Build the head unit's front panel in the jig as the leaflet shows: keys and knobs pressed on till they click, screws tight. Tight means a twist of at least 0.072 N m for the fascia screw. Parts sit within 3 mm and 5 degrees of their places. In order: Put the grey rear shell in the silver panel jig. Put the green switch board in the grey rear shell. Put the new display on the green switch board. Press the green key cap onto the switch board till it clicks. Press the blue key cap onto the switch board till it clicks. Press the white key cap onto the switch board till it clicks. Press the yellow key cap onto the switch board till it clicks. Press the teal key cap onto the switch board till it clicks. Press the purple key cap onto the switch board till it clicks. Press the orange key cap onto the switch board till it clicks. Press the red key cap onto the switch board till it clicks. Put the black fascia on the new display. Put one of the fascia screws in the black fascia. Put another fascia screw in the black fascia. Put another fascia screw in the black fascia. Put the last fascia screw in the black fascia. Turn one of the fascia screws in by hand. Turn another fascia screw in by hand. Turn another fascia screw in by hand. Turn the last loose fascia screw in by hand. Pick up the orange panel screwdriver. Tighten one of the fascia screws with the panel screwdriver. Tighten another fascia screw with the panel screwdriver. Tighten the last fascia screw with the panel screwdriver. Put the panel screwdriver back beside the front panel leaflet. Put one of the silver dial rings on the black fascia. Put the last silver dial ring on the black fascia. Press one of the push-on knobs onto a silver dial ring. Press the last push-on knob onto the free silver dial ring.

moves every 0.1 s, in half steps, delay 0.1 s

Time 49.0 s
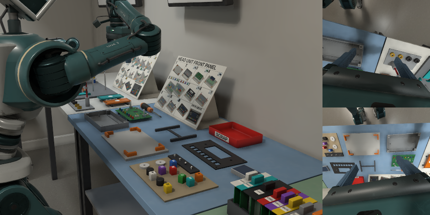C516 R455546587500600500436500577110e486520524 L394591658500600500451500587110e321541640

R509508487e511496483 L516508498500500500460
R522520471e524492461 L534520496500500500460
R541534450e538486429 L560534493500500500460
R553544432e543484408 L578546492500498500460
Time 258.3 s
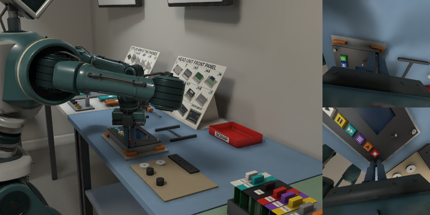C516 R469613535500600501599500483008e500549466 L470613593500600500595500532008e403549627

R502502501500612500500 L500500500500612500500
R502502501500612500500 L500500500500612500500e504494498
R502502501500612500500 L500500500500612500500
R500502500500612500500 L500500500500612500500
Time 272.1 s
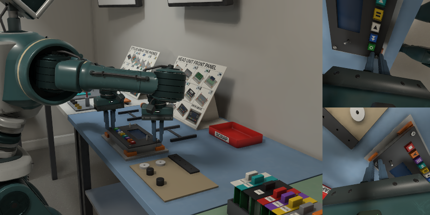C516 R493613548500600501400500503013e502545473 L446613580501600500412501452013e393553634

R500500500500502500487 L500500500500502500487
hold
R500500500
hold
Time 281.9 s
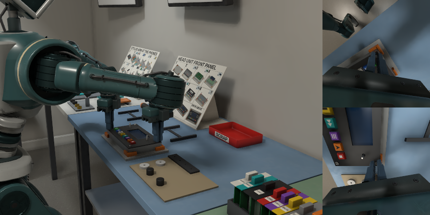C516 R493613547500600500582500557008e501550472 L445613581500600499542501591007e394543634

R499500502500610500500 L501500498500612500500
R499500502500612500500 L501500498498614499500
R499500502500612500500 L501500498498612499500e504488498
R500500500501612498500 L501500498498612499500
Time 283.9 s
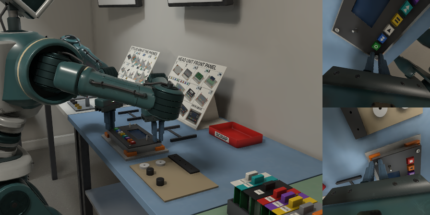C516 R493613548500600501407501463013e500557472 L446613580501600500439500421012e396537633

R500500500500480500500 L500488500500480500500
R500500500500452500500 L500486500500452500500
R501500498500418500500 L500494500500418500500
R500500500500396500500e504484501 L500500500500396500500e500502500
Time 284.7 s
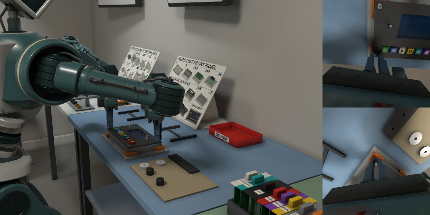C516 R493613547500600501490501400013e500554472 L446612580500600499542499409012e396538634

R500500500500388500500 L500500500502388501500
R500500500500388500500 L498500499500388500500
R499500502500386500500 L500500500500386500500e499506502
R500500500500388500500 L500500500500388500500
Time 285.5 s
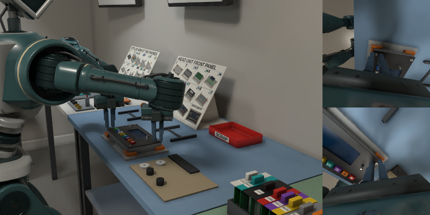C516 R493613548501600501600499501013e501551472 L446611580500600499586500551012e395539634

R500500500499388502500 L500500500502388501500e500506500
R500498500500386500500 L500500500499388502500
R500500500500386500500 L500500500500388500500e500500500
R500500500500386500500 L500500500500386500500
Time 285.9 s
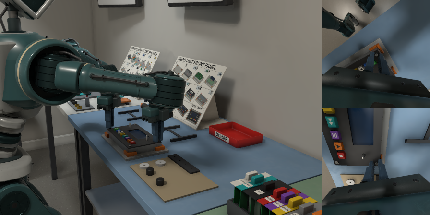C516 R493613547501600501566499575013e501549472 L446611581500600499519501598012e395541634

R502500501500388500500e501492503 L501500498500388500500
R500500500500388500500 L500500500499388502500
R500500500500388500500 L500500500499386502500
R500500500500388500500 L500500500500388500500
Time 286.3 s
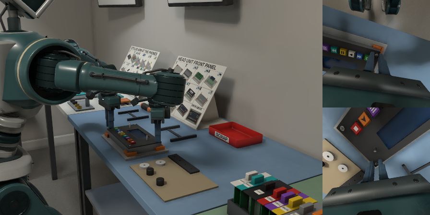C516 R493613547501600501488499599013e501548472 L446611580501600499440501580012e395542634

R500500500500386500500 L500500500502388501500e500506500
R500500500500388500500e502488501 L500500500500388500500
R500500500500388500500 L500500500500386500500
R500498500500396500500 L500504500500396500500
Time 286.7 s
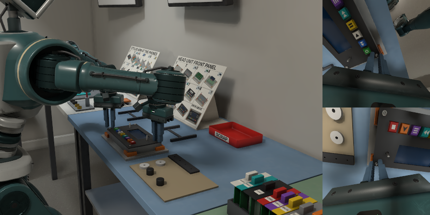C516 R493613548500600501418500558013e502547472 L446611580501600500400501509012e394544634

R500500500498410499500 L500512500500410500500e501510498
R500500500498438499500 L500512500500438500500
R500500500500470500500 L500506500500472500500
L500500500500492500500
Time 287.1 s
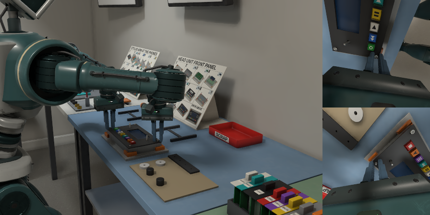C516 R493613548501600501400501504013e502546473 L446613580501600500411501454012e394546634

L500500500
hold
R500500500500502500487 L500500500500500500487
hold
hold
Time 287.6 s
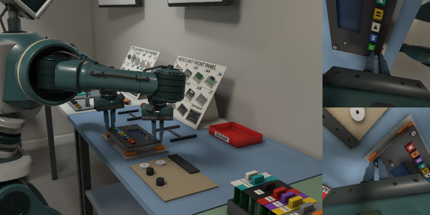C516 R493613548500600501400500503009e502546473 L446613581501600500412501452012e394546634

hold
R500500500500518500500 L500500500500518500500
R500500500500550500500 L500500500500550500500
R500500500500578500500 L500500500500580500500
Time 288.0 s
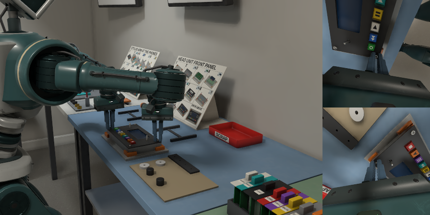C516 R493613548500600501400500509008e502546473 L446613581501600500410501457007e394546634

R500500500500598500500e499500502 L500500500500600500500e502490501
R500500500500608500500 L500500500500610500500
R500500500500612500500 L500500500500612500500
R500500500500612500500 L500500500498612499500e504486498
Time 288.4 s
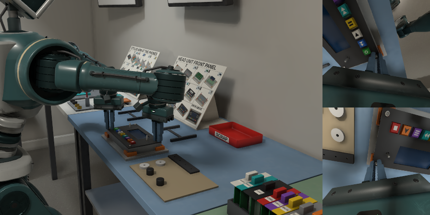C516 R493613548501600501428500569008e502546473 L446613581501600500403501524007e394544634

R500500500500612500500 L501500498498612499500
R500500500500614500500 L501500498500612500500
R500500500500612500500e500500500 L501500498500612500500
R500500500500612500500 L501500498498612499500
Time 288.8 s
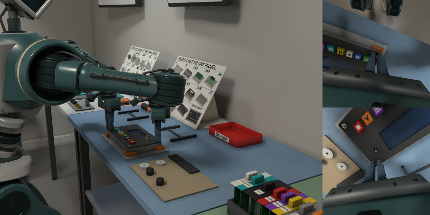C516 R493613548501600501503499600008e501548473 L445613580500600499452501588007e395542634

R500500500500610500500 L501500498498612499500e499492502
R500500500500612500500 L500500500499612497500
R500500500500612500500 L501500498499612497500
R500500500500612500500 L501500498500612500500e503492499
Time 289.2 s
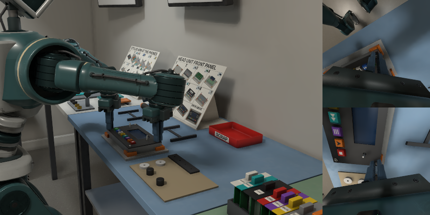C516 R493613548500600500576500565008e501549473 L445613581500600499533501595007e395541634

R500500500500612500500 L501500498500612500500
R498500499501610498500 L501500498500610500500
R498500499501610498500 L500500500498610499500e503490499
R498500499500612500500 L500500500498612499500
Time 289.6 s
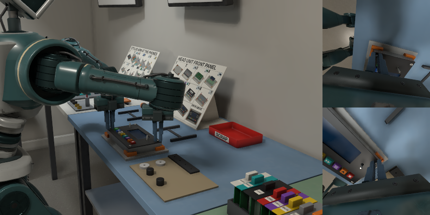C516 R493613548501600501599500489008e501551472 L446613581500600500592500540007e396540634

R500500500500614500500e500502500 L500500500498612499500
R500500500500612500500 L500500500501612498500
R500500500500612500500 L500500500501612498500
R500500500500612500500 L500500500500612500500e500490500
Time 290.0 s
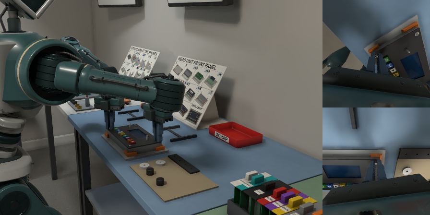C516 R493613547501600501558500419008e501552472 L446613581500600500591500459007e396538634

R500500500500612500500 L500500500500612500500
R500500500500610500500 L500500500500610500500
R500500500500610500500e498502499 L500500500498612499500e500494500
R500500500500612500500 L500500500498612499500
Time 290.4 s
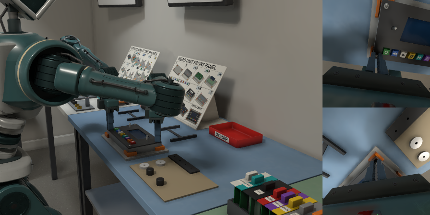C516 R493613547500600500480501402008e500555472 L446613581500600500532500405007e396537633

R500500500500612500500 L500500500500612500500
R500500500500596500500 L500500500500596500500
R500500500500570500500 L500500500500570500500e500494500
R500500500500542500514 L500500500500542500514
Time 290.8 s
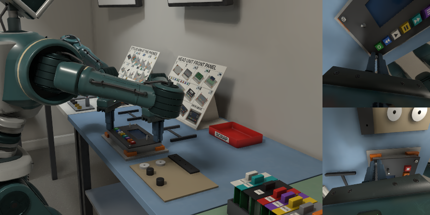C516 R493613547500600501416500445008e500556472 L446613580500600500455500411007e397537633

R500500500500518500505 L500500500500518500505
hold
hold
R500500500500492500500 L500496500500492500500
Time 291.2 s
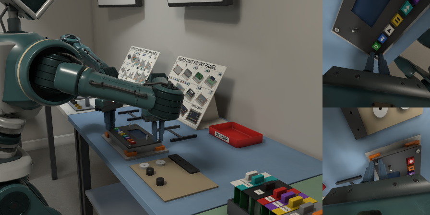C516 R493613548500600501407500462013e500557472 L446613580500600500439500421012e397536633

R500500500500480500500 L500488500500480500500
R500500500500452500500 L500488500500452500500
R500500500500418500500e502488497 L499494502500418500500
R500500500500396500500 L500500500500396500500
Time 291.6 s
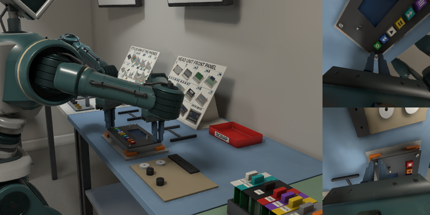C516 R493613548500600501415500447013e500557472 L446612580500600500454500411012e396535633

R500500500500388500500 L500500500500388500500e500500500
R500500500500386500500 L500500500500386500500
R500500500500386500500 L500498500500386500500
R500500500500386500500 L500500500502386501500e500502500
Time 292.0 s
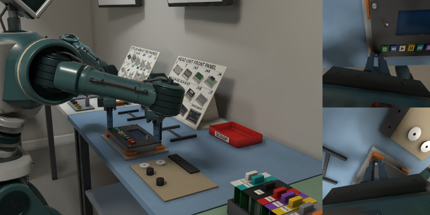C516 R493613547500600500480500402013e500554472 L446612581500600500532500405012e396536633

R499500502500388500500e503488499 L500500500501388503500
R500500500500388500500 L500500500499388502500
R500500500500386500500 L500500500500386500500
R498502499500386500500 L498502499500386500500
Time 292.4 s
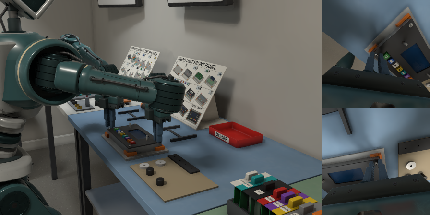C516 R493613548501600501559500419013e501552472 L446611581500600499592500460012e396536633

R500500500500386500500 L501500498500386500500
R500500500500388500500 L500500500501386503500e500504500
R500500500500386500500e502490501 L500500500501386503500
R500500500499386502500 L500500500500388500500
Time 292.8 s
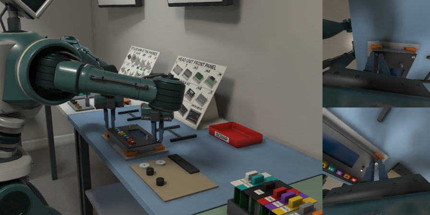C516 R493613548501600501600499490013e501551472 L446612580500600499591500542012e396538634

R500500500499386502500 L500500500500388500500
R500500500500386500500 L500500500500386500500e499506502
R500500500500388500500 L500500500500388500500
R500500500500388500500 L500500500500388500500e500500500
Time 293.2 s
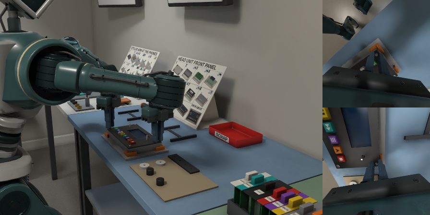C516 R493613548500600501573499568013e501549472 L446612580501600499529501596012e395539634

R500500500500388500500 L500500500499386502500
R500500500500386500500 L500500500499386502500
R500500500500388500500e502488501 L500500500500388500500e500506500
R500500500500386500500 L500500500502386501500
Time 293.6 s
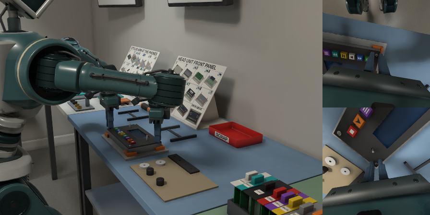C516 R493613547501600501499499600013e501548472 L446612580501600499449501586012e395540634

R500500500500386500500 L500500500500386500500
R500500500499388502500 L500500500500388500500e500502500
R500500500500386500500 L500500500499386502500
R500500500500396500500 L500504500499396502500
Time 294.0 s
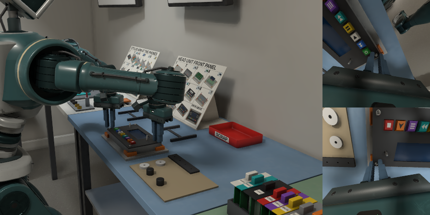C516 R493613547500600501424500565013e502547473 L446612580501600500402501519012e395541634

R500500500500412500500 L500512500500412500500
R500500500500438500500e501492503 L500512500500438500500
R500500500500470500500 L500506500500470500500
hold
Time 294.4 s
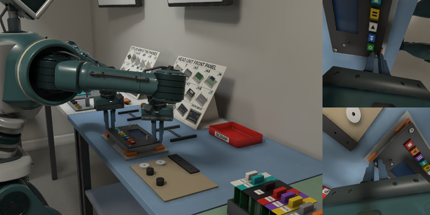C516 R493613547500600501400500507013e502546473 L446613580501600499410500456012e395543634

hold
hold
R500500500500502500487 L500500500500502500487
hold
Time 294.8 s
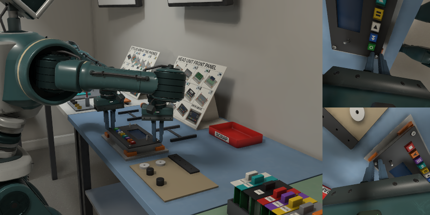C516 R493613548500600501400500503013e502545473 L446613580501600500412500452012e395544634

hold
R500500500
R500500500500518500500 L500500500500518500500
R500500500500550500500 L500500500500550500500
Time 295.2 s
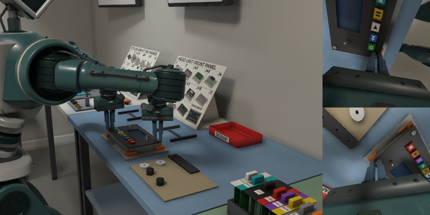C516 R493613548500600501400500505008e502545473 L446613580501600499411500454007e395544634

R500500500500578500500 L500500500500578500500e504490498
R500500500500598500500 L500500500501598498500
R500500500500608500500 L500500500501608498500
R500500500500612500500 L500500500500612500500e504490498
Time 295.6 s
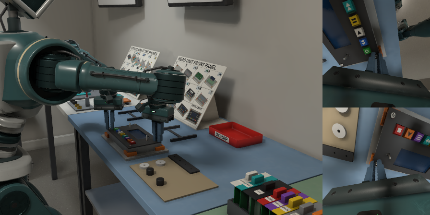C516 R493613548500600501421500562008e502546473 L446613580501600500401501513007e395542634

R500500500500612500500 L500500500500612500500
R500500500500612500500e500500500 L500500500498612499500
R500500500500610500500 L500500500498612499500
R500500500500612500500 L503500499500612500500e503490499
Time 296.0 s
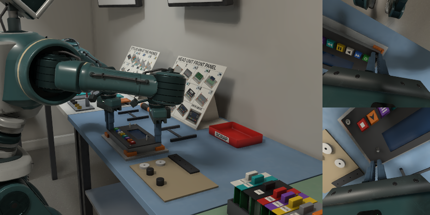C516 R493613547500600501492499600008e502548472 L445613581501600499443501582007e395541634

R500500500500612500500 L501500498500612500500
R500500500500612500500 L501500498500612500500
R499500502500612500500 L501500498498612499500e503494499
R499500502500614500500 L501500498498612499500
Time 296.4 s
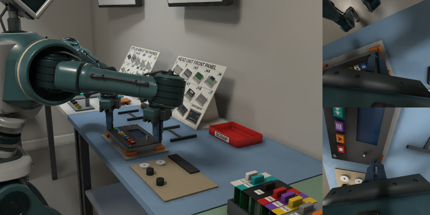C516 R493613547500600501568499573008e501549472 L445613581500600500522500598007e396539634

R500500500500614500500 L501500498498614499500
R500500500500612500500 L501500498498614499500e501492498
R500500500500612500500 L501500498498614499500
R500500500500612500500e500502500 L501500498498612499500
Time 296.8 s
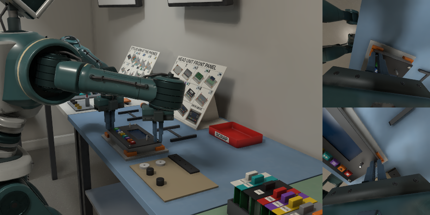C516 R493613547500600500600500499008e501551472 L446613581500600499587500549007e396538634

R500500500500612500500 L501500498498612499500
R500500500500612500500 L501500498500612500500e504492498
R500500500500612500500 L501500498501612498500
R500500500500612500500 L500500500499612497500
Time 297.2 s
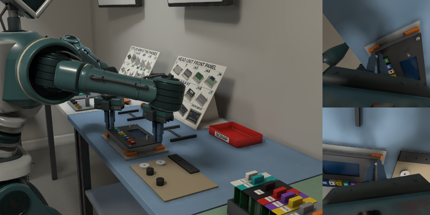C516 R493613547500600501566501425008e501552472 L446613581500600500595500469007e396537633

R500500500500612500500 L500500500498612499500
R500500500500612500500 L498500499500612500500e500492500
R500500500500612500500 L498500499500612500500
R500500500500610500500 L500500500500612500500
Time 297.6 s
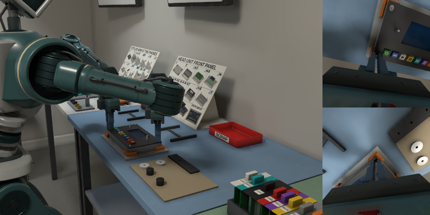C516 R493613548500600501490501400008e500554472 L446613580500600500542500409007e397536633

R500500500500614500500e500504500 L500500500500614500500
R500500500500612500500 L500500500500612500500e500492500
R500500500500596500500 L499500502500596500500
R500500500500570500500 L499500502500570500500
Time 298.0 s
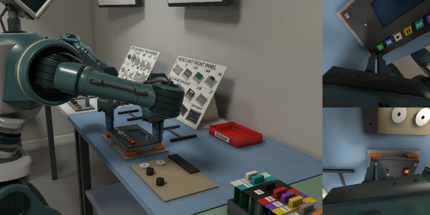C516 R493613548500600501421501439008e500555472 L446613580500600500462500408007e397535633

R500500500500542500514 L499500502500542500515
R500500500500518500505 L499500502500518500505
L500500500
hold
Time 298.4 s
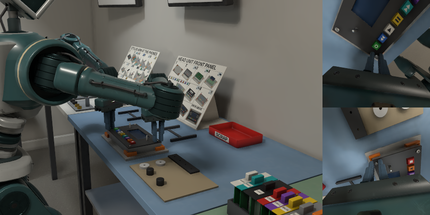C516 R493613548500600501407501462013e500556472 L445613581500600500439500421012e397535633

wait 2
R500494500 L500494500
R500484500 L500484500
R500466500 L500466500
R500452500 L500452500
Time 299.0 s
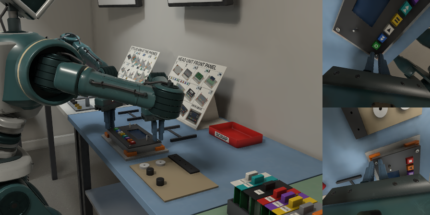C516 R493612548500600501408501462013e500556471 L446612580500600500439500421012e397534633

R500454500 L500456500e496470499
R500466500 L500466500
R500482500 L500482500
hold
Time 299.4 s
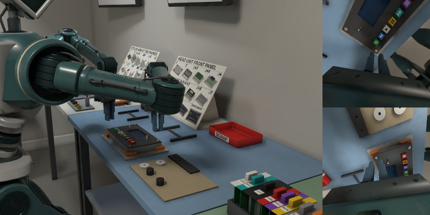C516 R493603547500600501408501462013e501552472 L446603580501600500439500421012e395529633

hold
hold
B500500496
B500502485
B500505469
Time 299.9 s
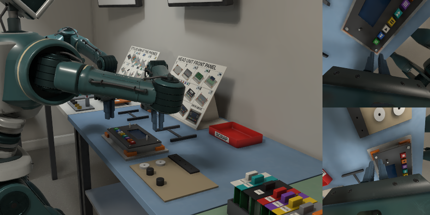C516 R493602547500600501407501462013e501552471 L446602580500600500439500421012e396528633

R500500500 B500508454
B501510442
B501510434
B501511430
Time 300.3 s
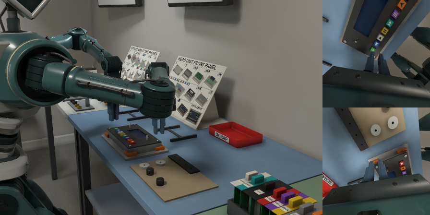C516 R494602535500600501403501474013e492552459 L451602574500600500429500429012e408529633

B501511432
B501510437
B501508447
B500506458
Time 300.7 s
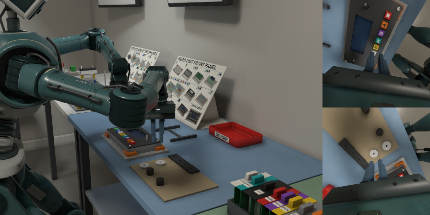C516 R493602515501600501400501494013e476552441 L459602562500600500417500445012e429529628

B500504474
B500502490
hold
hold
